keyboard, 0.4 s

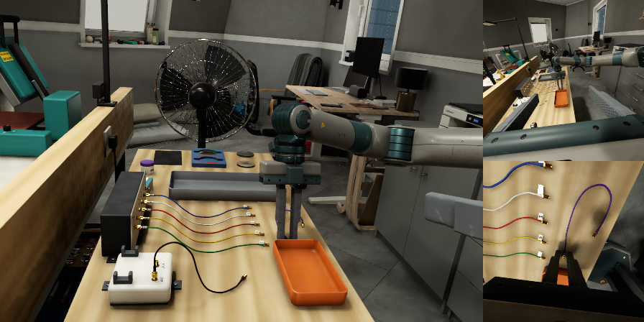R 135 427 785, 4 97 -23, 98 0 19, 18. L 247 129 314, -13 28 95, 99 -2 15, 128. Camera 442, 2 31 95, 100 -8 0

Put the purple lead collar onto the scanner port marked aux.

R> x18
